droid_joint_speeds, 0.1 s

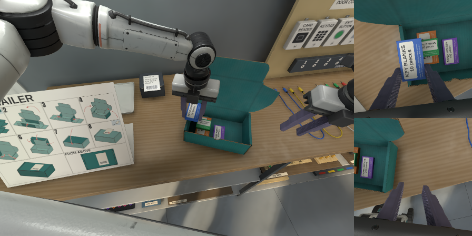R joints 84 67 -83 111 86 -80 50, 466 -295 162, 19 12 -98, -9 -99 -14, 40. L joints 101 11 -112 84 98 -69 67, 501 18 121, 10 -1 -99, -8 -100 0, 49. Torso joints 392. Base. Head 10 52. Camera 144 13 554, 61 11 -79, 17 -98 0

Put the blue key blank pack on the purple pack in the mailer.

[0.00, -0.01, 0.00, 0.00, -0.01, 0.00, 0.01, 0.69, -0.14, -0.54, 0.13, -0.45, 0.00, -0.11, 0.13, 0.69, 0.002, 0.000, 0.000, 0.00, 0.00, 0.00]
